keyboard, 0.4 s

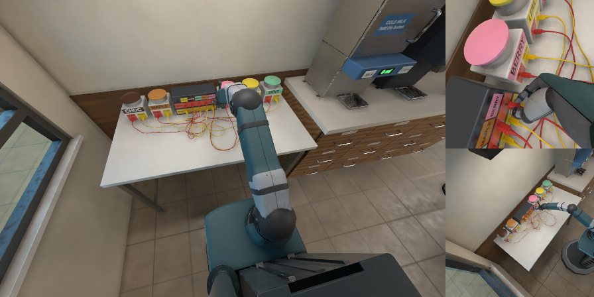R -61 650 827, -69 48 55, 68 70 24, 1, tips 15 36 124, 18 59 125, 7 45 62. Base. Head -12 55. Camera 733, 0 82 57, 100 0 0

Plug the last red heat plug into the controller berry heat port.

> a3 r1 w5 k4 e4 j2 x1 thumb 1 1 0 index 0 -1 -1
